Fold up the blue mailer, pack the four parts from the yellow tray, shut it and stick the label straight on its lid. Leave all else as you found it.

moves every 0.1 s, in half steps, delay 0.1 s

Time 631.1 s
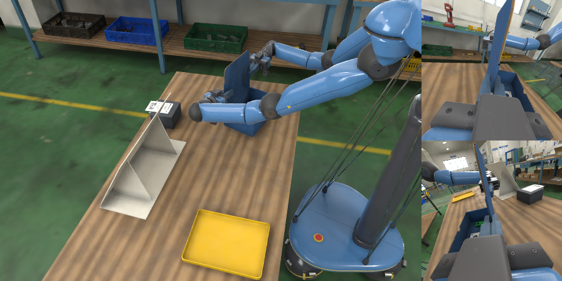C543 R533720595442514420419503559005e627702590 L510720563560513579580497440009e546686489

R520502484519502524500 L516502489517496525500
R524504481521502527500 L521504485522496529500
R522506483521502527500 L519506485522496529500
R519508482521502527500 L519508485524496527500
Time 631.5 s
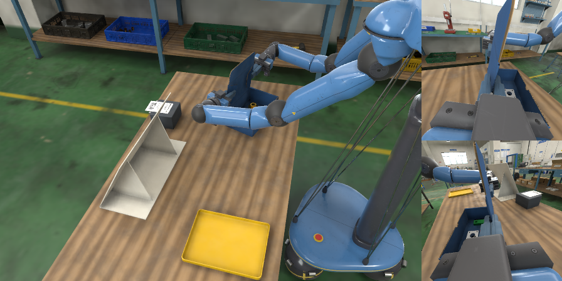C543 R536721593440514421420485558005e631706587 L513721561558514580579514440009e552694486

R519512482522502529500 L519510485524496527500
R520514484522502529500 L519514485524496527500
R519516485521502527500 L517516486524498527500
R516518484521500527500 L515518487525498526500
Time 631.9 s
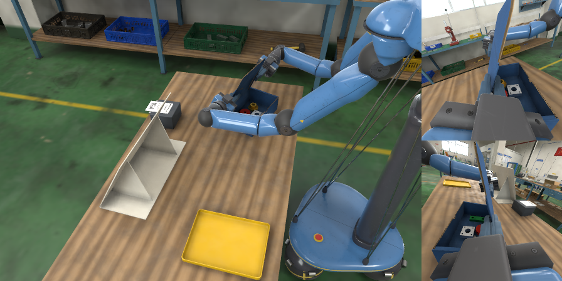C543 R541722589437513423426459554005e637710582 L518723558555514582573541445010e560701482

R516520484521500527500 L515518487525498526500
R514522485519502528500 L514520488524498525500
R513522487517502525530 L512520489523498523500
R509516492510502515500 L507514493515498514500
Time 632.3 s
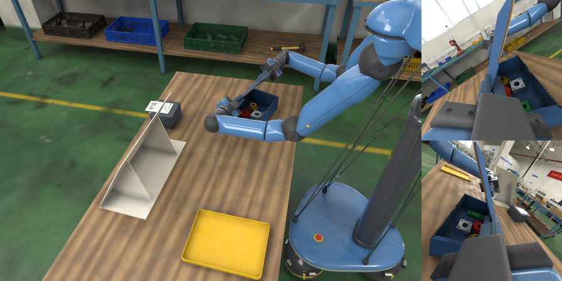C543 R545725586434511425438436545005e643713577 L522726555553512584561564453010e565706479

hold
hold
hold
R497502499
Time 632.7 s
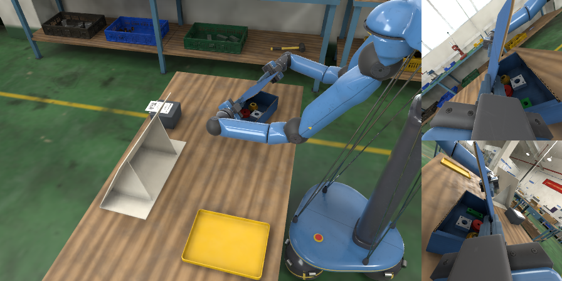C543 R546727585434510426443429542014e644714576 L523727554552511585556571457009e567707479

R497500499500500500500
hold
R503500505502502499500
R527500535505508494500 L500504500503498498500
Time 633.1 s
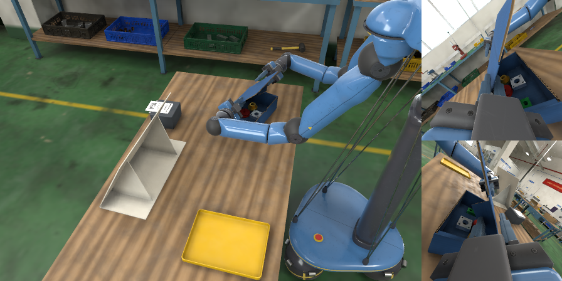C543 R546727585433510426443429542035e644714576 L523727554551511585556571457009e567707478

R547496565509516489494
R538488556504524485500 L502506499506500501500
R519480531496528481487 L503508498508500504500
R501476509491530480500 L504510495509498506500
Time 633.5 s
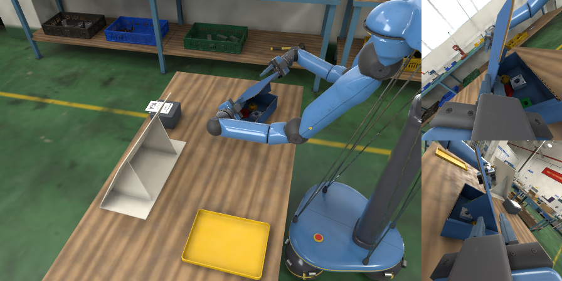C543 R553726595426518435443432546031e650716575 L523728554551511585555572458009e567707478

R493474497489530481493 L504510495509498506500
R493474493489530481500 L504510495509500506500
R493474493488528482495 L502510496509500506500
R492474491486528480500 L503510498508498504500
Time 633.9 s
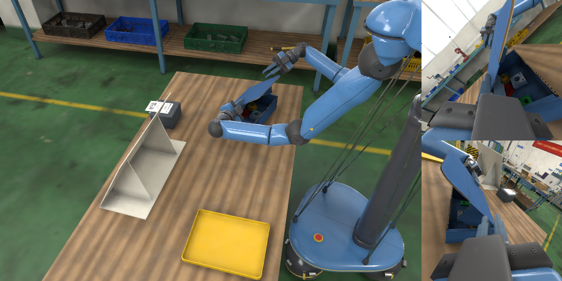C543 R553721596417526451446445563015e656718568 L524729553550510586549578462009e569708478

R490474490486530480500 L503510498508498504500
R491478487486530480500 L502508496509500503500
R490480482485528481490 L502508496509500503500
R490482475483528482500 L502508496507500503500
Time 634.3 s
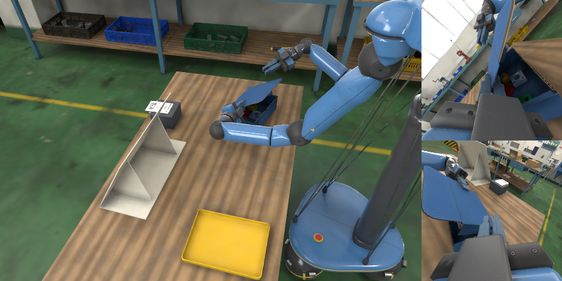C543 R551715594412535467454460579009e659719562 L525730553550509586545583465009e570709477

R490484471481528484500 L503506498506500501500
R491488465481528484500
R491492458480526485500 L501502497503500498500
R490494454478526486500 L501502497
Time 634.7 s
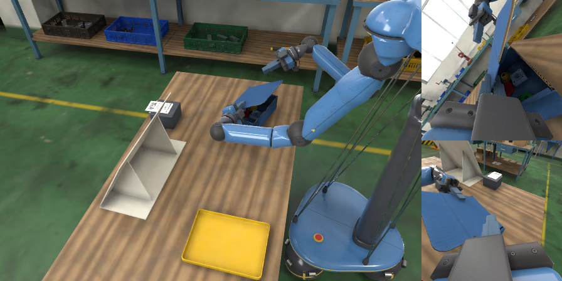C543 R549712587412544481469476592000e662719559 L525731552549509587542585468009e570709477

R489494452478528486500
R489494449478528486500
R489496449478526486500
R489494449478526486500
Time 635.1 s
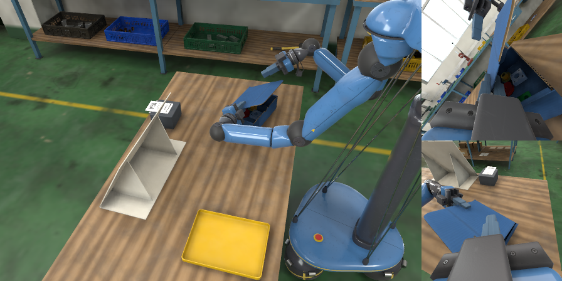C543 R547711577414551492487494599000e663720557 L525731552549509586541585468009e570709477

R491496448478526486500
R492496450478526486500
R490494451478526486500
R489494449478526486500
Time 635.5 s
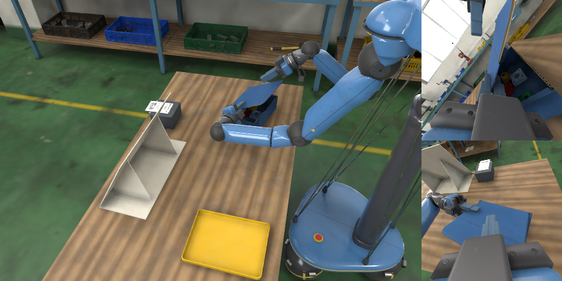C543 R545710566420560500508511599000e658719557 L525731552549509586541585468009e570709477

R491496448478528486500
R491496448479528483500
R491496448479526483500
R493494447478526486500
